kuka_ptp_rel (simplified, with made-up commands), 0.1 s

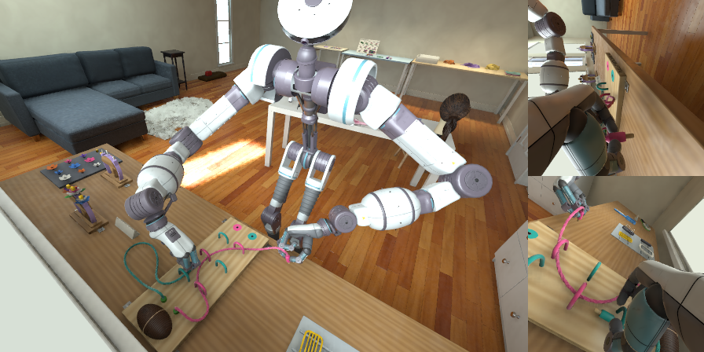R joints 67 28 -51 80 80 -73 -56, 738 -51 68, 2 1 -100, 1 100 1, 14, tips 25 34 133, 26 83 136, 8 54 93. L joints 10 66 -33 128 16 -14 -37, 507 221 57, 82 0 -57, -1 100 -1, 3, tips 23 -40 134, 27 -72 136, 9 -55 82. Torso joints 501. Base. Camera 1014 422 813, -69 -43 -59, -57 82 5

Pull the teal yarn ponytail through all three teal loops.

R: PTP_REL {A1 0.31, A2 -0.51, A3 0.03, A4 -0.99, A5 0.00, A6 0.47, A7 -1.11}
R: GRIP(14.8)
L: PTP_REL {A1 -0.13, A2 -0.08, A3 -0.01, A4 -0.03, A5 -0.09, A6 -0.02, A7 -0.03}
L: GRIP(0.0)
